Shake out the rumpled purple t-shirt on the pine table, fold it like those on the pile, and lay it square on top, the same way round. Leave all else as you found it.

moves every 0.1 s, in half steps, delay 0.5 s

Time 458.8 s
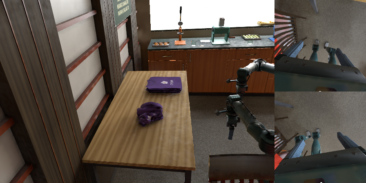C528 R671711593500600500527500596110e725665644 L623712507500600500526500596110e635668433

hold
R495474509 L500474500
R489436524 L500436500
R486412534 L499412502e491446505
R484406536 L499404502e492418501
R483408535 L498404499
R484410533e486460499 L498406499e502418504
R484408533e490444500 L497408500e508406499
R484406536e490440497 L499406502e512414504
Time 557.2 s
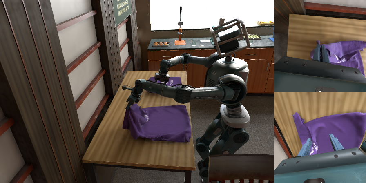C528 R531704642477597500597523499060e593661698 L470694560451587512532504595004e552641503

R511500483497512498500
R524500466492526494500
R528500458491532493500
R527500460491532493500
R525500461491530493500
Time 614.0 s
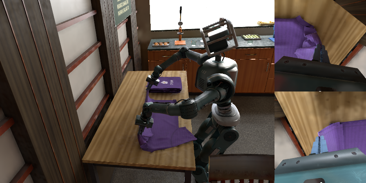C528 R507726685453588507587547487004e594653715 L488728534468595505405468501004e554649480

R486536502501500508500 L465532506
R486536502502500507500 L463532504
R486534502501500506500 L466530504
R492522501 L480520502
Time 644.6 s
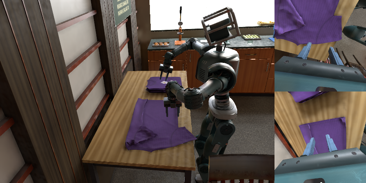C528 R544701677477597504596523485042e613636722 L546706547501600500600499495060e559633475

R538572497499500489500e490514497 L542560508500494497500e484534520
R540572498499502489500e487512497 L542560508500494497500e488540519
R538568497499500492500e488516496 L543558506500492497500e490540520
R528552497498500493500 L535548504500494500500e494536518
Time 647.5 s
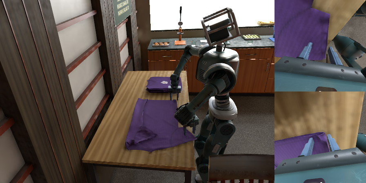C528 R567750675500600500599500485047e607650719 L575751556500600499597500522055e552666490

R500508500 L500508500
R500508500 L500508500
R500510500 L500510500
hold
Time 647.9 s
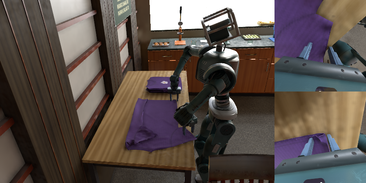C528 R567752675501600500599499485047e606651719 L575752559500600499594500533055e552669493

L500510500
hold
hold
hold
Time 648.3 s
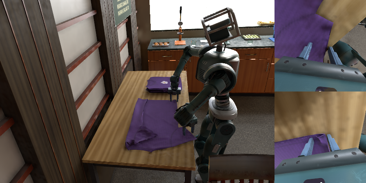C528 R567753675500600500599500485046e605652719 L574753559499600499594501533055e552670493

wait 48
R502506501500500497497 L500506500500500497497
R500504500 L500504500
R500504500500500497497
R500504500 L498504499501502498497
R500504500498500499497
R499504502 L498504499501500498497
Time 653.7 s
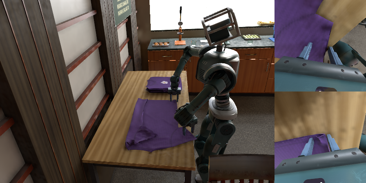C528 R567753675499600500599501485046e605652719 L574753559499600499594502533055e552670493

R499504502500500497497 L497504498
R497504500 L497504498500500497497
R497504500500500500497 L497504498
L497504498500500500497
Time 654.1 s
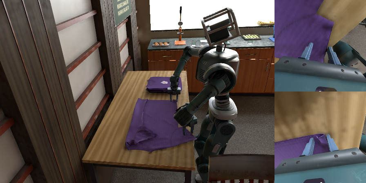C528 R566753675500600500599500485038e605652719 L574753559499600499594501533049e552670493

R500504500500500500497 L497504498500500500500
R497504500 L497504498501500498497
R497504500500500497497
R497504500 L497504498498500499497
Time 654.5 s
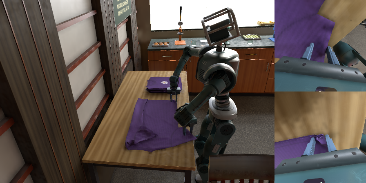C528 R566753675500600500599500484032e605652718 L574753558500600499594501533043e552669493

R497504500500500500497
R497504500500500500500 L497504498500500500497
R498504499498500499497
R497504500 L497504498501500498497
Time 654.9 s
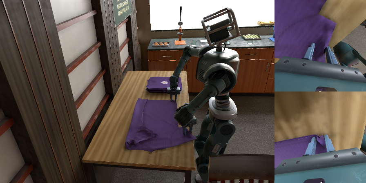C528 R565753675500600500599500484026e605652718 L573753558499600500594501533037e552669492

R497504500500500500497
L497504498498500499497
R497504500500500497497
L497504498500500500497
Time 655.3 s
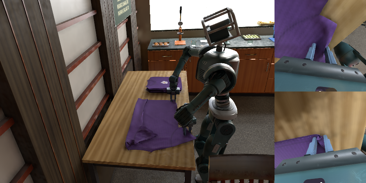C528 R564753675500600500599500484020e604652718 L572753558499600500594501533031e552669492

R497504500500500500497
L497504498498500499497
R497504500500500500497 Le493494505
R496504502 L497504498501502498497
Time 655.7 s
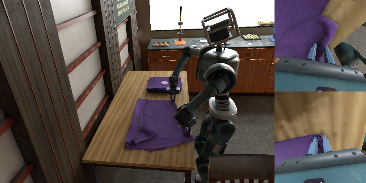C528 R564753675500600500599500484015e604652718 L572753558500600499594501533025e552668492

R497504500498500499497 L494504498
R497504500 L497504498500500500497
L497504498
L498504499498500499497
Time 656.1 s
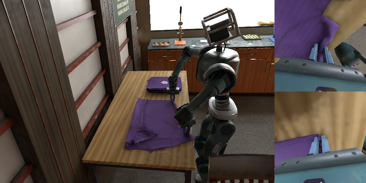C528 R563753675500600500599500484009e603652718 L571753557500600499594501533019e552668491

L497504498
L497504498500500500497
L497504498
L497504498
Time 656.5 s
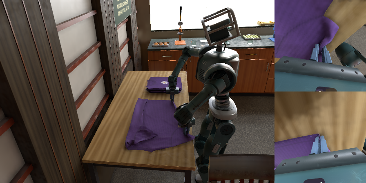C528 R563753675500600500599500484004e603652718 L570753557499600500594501533013e551667491

hold
L498504499500500500497
L498504499
hold
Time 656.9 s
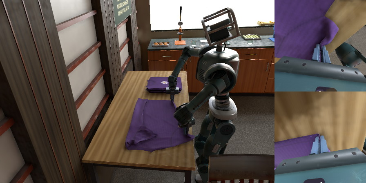C528 R563753675500600500599500484004e603652718 L570753557500600500594501533007e551667491

hold
hold
L498504499498500499507
hold
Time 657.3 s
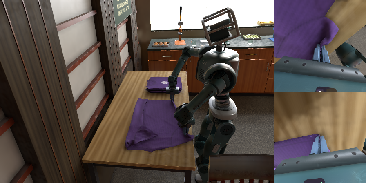C528 R563753675500600500599500484004e603652718 L570753557500600500594501533004e552667491

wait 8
R497494500500498497490 L496484499500506500490
R496486502499498494500 L490464500500514497500
R495480503501500493500 L489454501501516496500
R498478503501500493500 L490454500500514497500
R494480501498500493500e493488499 L486458502500512497500
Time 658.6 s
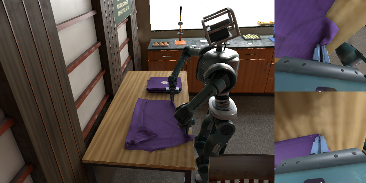C528 R563753675500600500599500484004e603652718 L570753557500600499594500533005e551667491

R492484501498500493500e488486499 L482464504500512497500
R490486503499500494500 L479466504500512497500
R492484501499500494500 L478468503500512497500
R492484501499500494500 L478468503500512497500
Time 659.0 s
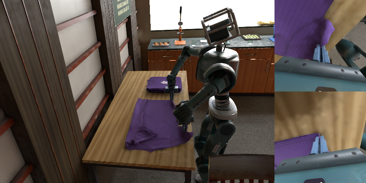C528 R562750676504600500599496485004e602651718 L568745557502600500597498524004e550662490

R490486503499500494500 L476468504501512498500e493468502
R488486503501500493500 L469470507501512498500
R485488503501500493500 L464472507500512497500
R483488502498498493500 L459474506500512497500
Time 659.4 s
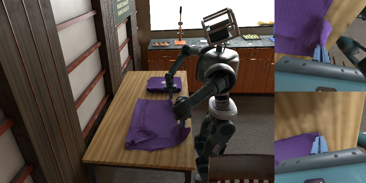C528 R560746676509600499598491485004e601648718 L564737558504600499599497515004e549656489

R483488502498500493500 L459476506501514498500
R485488503499500494500 L459474506501514498500
R483488502499500494500 L458474508500512497500
R482490504499500494500 L455482508500512497500
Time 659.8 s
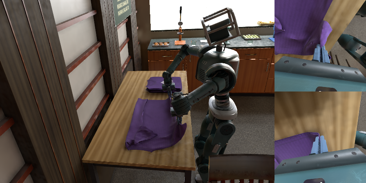C528 R558743677514599499598486485004e599647717 L557730558505600499600495506004e548649489

R479494504499500494500 L451488507501514498500
R479496504499500492500 L451492507501514498500
R480496502499500492500 L450492509501512498500
R480496502499500494500 L450490509501512498500
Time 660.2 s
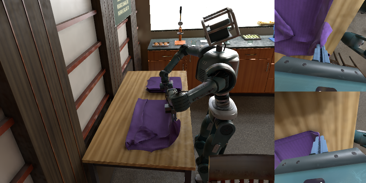C528 R554740677518598497597481485004e596647716 L548724560507600499600493496004e547645489

R479496504499500494500 L451492507501514498500e488490521
R479498504499500494500 L451498507501514498500
R480502502499500494500 L451506507501512498500
R480504502498500493500 L450510509501512498500
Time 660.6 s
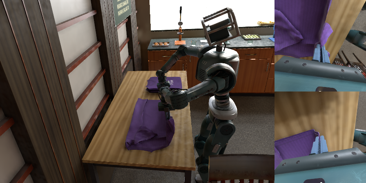C528 R549739678524597497596476485004e591647713 L538721562508600498599491486004e545643492

R480502502498500493500 L451510507500512497500
R479502504499500494500 L451510507500514497500
R479504504501500493500 L450512509501514498500
R480508502501500493500 L454518507501512498500
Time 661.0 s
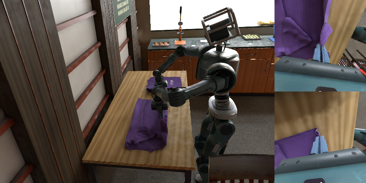C528 R545738679528596496595472485004e587647711 L526720563510599498597490476004e543641495

R483510502499498494500 L459522506501512498500
R483510502499500494500 L459526506501514498500
R483510502498500493500 L459528506501514498500
R483510502498500493500 L459526506504512498500
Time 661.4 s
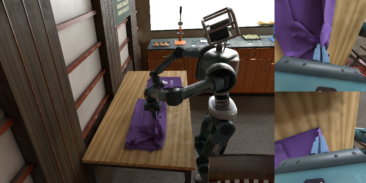C528 R540739680533594495593467485004e582649707 L515722565512599497593488466004e540643501

R483510502499500494500 L461526508504512498500e490514538
R486512502499500494500 L468530505501512498500
R490514503499500494500 L475532503500512500500
R492512501499500494500 L479534504501512498500
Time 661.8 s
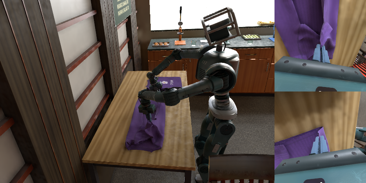C528 R536741680538593495591462486004e577652703 L506727566514599497589486457004e538647508

R492512501499500494500 L479532504501510498500
R492514501499500494500 L478532503501510498500
R492514501499500494500 L480530502501510498500
L488520503
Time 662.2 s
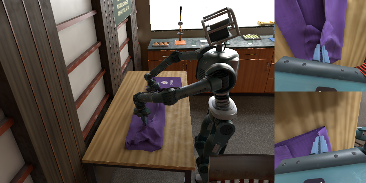C528 R533743681542591494590458486004e573655697 L498734568515599497585485449004e536651516

L496506502500502500500
hold
hold
hold
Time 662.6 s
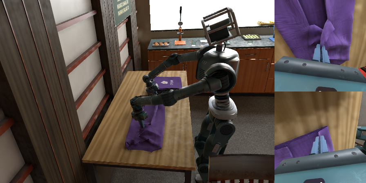C528 R531746681546589493588454486004e570659692 L493741568517599497580484442004e536657523

hold
R500500500
hold
hold
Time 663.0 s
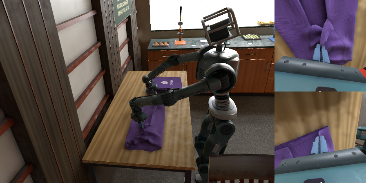C528 R531747681546588493587453487004e569660690 L492743569517598497579484440004e536659527

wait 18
R500502500500500497500 L493506499
R497504500499500494500 L486510502
R497504500498500493500 L482510504
R497504500499500494500 L483510502502502501500
R497506500499500494500 L485510503
R497504500499500494500 L485510503
L490506503
R500502500 L497502500500500500500
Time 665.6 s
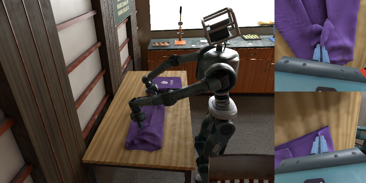C528 R530747681548587493586451487004e568661688 L491744569517598497579484440004e536660529

hold
hold
hold
R500500500500500500524 L500500500500500500540
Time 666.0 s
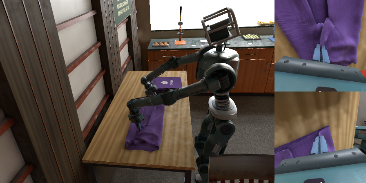C528 R530748681552585492584447487004e566664683 L487746569517599497578485440004e537662535

hold
hold
hold
hold
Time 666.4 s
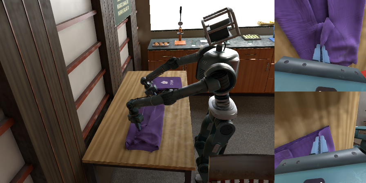C528 R530749681552585492584447487004e566664683 L487746569517599497578485440004e537663536

hold
hold
hold
hold
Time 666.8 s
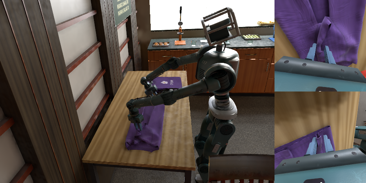C528 R530749681552585492584447487028e566664683 L487746570517599497578485440032e537663536

hold
R492494501 L494494501500500503500
R483488502499500502500 L486486502501500506500
R478484503500500503500 L483484502502498507500
R479484504500500503500 L485484503502498507500
R478486503500500503500 L485484503502500507500
R476484504501500506500 L485482503501500508500
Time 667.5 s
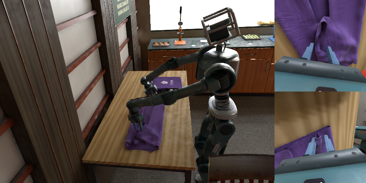C528 R530749681552585492584447487028e566664683 L487746569517599497578485440044e537663536

R475472503502500514500 L490472500501492508500
R473458505504500524500 L497458495501484508500
R473450502506500528500 L498450493500480510500e492458455
R469444501505500532500 L498446493500478510500
